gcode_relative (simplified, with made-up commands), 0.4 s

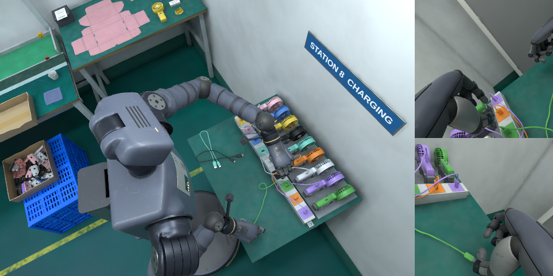R 309 -148 69, 27 15 -95, 77 -63 12, 10, tips 17 29 106, 18 64 108, 6 43 74, -10 40 66, -21 39 60. L 468 -3 185, 8 -33 -94, -12 93 -34, 8, tips 15 -30 125, 15 -63 126, 7 -44 74, -10 -41 65, -22 -39 60. Base. Camera 234 -307 1224, -1 47 -88, 96 -25 -14

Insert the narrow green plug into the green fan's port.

T1 G91 G1 X-9.1 Y-2.1 Z-12.2 A-5.6 B10.3 C-5.9 S10.2
T2 G91 G1 X-22.9 Y10.8 Z12.7 A-11.3 B0.7 C-9.8 S8.2
